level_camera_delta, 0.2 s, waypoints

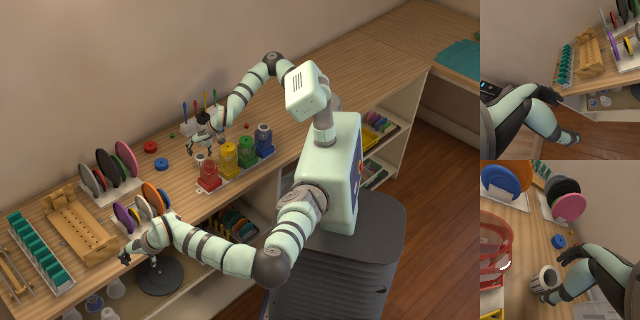R -152 1291 1433, 0 100 0, -99 0 13, 59, tips 13 4 105, 20 75 105, 5 76 105. L -277 1160 835, 0 100 0, 99 0 -16, 60, tips 13 -3 104, 20 -75 105, 6 -76 105. Base. Camera 1361, 0 68 73, 100 0 0

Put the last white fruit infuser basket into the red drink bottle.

R500518500500500500497t500502500i500497500m500497500 L500500500500500500501t500500500i500500500m500499500 B500500500
